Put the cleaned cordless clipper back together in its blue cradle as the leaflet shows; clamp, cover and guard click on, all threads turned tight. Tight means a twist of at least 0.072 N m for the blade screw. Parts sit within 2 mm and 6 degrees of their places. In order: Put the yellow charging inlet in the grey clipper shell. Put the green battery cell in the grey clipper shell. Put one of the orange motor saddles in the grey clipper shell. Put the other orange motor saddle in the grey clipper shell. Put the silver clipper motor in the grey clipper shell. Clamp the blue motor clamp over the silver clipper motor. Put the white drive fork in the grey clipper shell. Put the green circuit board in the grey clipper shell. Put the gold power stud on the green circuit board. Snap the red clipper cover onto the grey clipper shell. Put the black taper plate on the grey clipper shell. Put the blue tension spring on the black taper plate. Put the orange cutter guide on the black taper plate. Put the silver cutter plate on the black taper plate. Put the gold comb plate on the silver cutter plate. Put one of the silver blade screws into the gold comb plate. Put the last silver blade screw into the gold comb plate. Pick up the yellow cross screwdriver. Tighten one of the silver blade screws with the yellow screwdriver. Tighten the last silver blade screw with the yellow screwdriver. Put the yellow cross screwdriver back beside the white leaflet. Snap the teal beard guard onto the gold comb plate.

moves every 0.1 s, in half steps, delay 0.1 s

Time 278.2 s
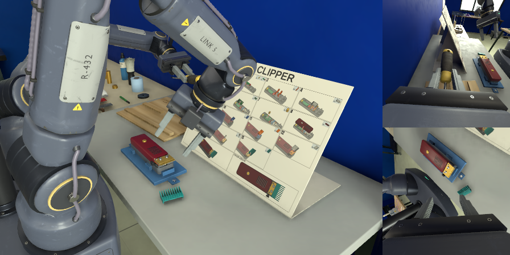C527 R485588397447583516581555480066e473493341 L498583500552540425418499443027e401538508

R497524485501472473500 L594546454508498502500
R496522486501474473500 L592544451505500503500
R496522486501474473500 L594546447505500503500
R498522487501472473500 L592548446505498503500
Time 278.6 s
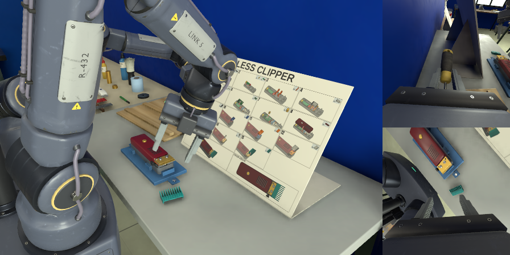C527 R484593394462592507592538497066e470492339 L517593493551545427418500443027e418545505

R498520487501472473500 L589544447505498503500
R497520489501474473500 L585538442505498503500
R499522490501474473500 L583528430
R500522491501474473500 L569528426503500499500
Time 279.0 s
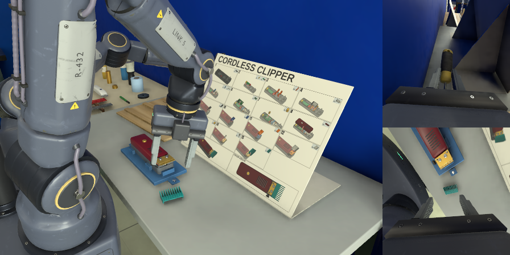C527 R484598392480598501597520517066e467491337 L536602482549549428418500443027e436554496

R500520491501474473500 L550544436
R498530492501478478500 L530554455
R497546494500488488500 L512552479500498500500
R496554495500494496500 L502536497
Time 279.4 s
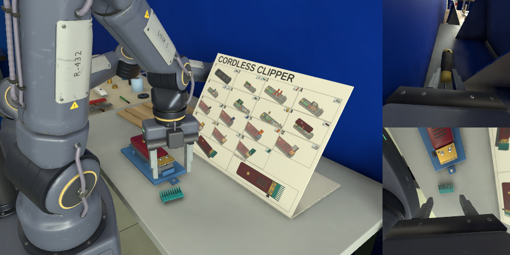C527 R484603390498600500594502534066e465490337 L548612469549550429418500443027e446562488

R497552498 L497518501
R497538498
hold
L498496499
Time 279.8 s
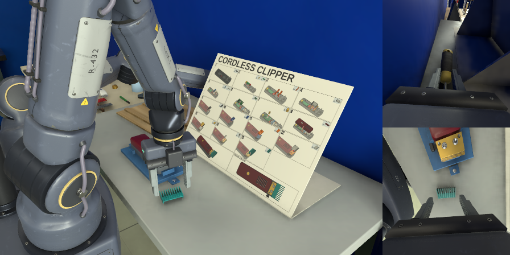C527 R484614390500600500593500537066e471492346 L548617469550550429418500443027e447565488

R498498499
hold
R498500499 L498500499
L497502498
